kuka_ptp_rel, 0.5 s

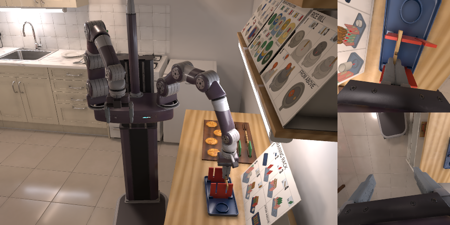R joints -28 7 5 114 0 54 28, 348 -38 389, 0 0 -100, 0 100 0, 94. L joints 38 46 32 72 0 29 137, 407 460 100, 0 0 -100, -8 -100 0, 5. Torso joints 832. Base. Camera 1459 144 998, -89 3 -46, 4 100 0

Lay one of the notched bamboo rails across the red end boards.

L: PTP_REL {A1 -0.01, A2 1.76, A3 0.17, A4 -1.04, A5 0.00, A6 -0.89, A7 0.01}
L: GRIP(0.0)
